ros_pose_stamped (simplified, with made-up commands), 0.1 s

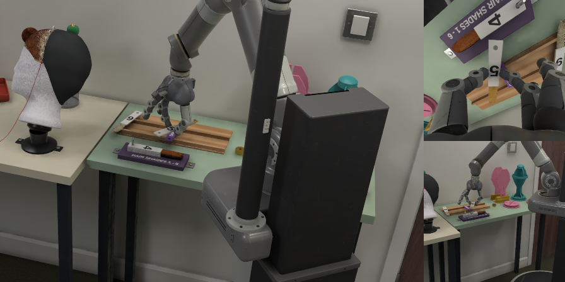R 590 78 82, 8 2 -100, 93 35 8, 20, tips 0 -24 176, 30 96 176, 0 20 178, -30 96 176. Base. Camera -1078 771 1059, 78 -39 -49, -40 -91 9
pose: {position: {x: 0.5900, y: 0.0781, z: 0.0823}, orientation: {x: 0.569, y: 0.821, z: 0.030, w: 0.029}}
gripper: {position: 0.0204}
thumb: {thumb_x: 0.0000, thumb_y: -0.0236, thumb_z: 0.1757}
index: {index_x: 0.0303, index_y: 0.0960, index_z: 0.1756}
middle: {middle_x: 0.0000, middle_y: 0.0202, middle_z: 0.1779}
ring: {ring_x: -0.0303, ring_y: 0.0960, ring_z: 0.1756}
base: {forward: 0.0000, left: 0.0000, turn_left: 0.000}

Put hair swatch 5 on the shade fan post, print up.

pose: {position: {x: 0.5805, y: 0.1004, z: 0.0841}, orientation: {x: 0.665, y: 0.746, z: 0.027, w: 0.032}}
gripper: {position: 0.0058}
thumb: {thumb_x: 0.0000, thumb_y: -0.0150, thumb_z: 0.1729}
index: {index_x: 0.0303, index_y: 0.0956, index_z: 0.1758}
middle: {middle_x: 0.0000, middle_y: 0.0081, middle_z: 0.1740}
ring: {ring_x: -0.0303, ring_y: 0.0956, ring_z: 0.1757}
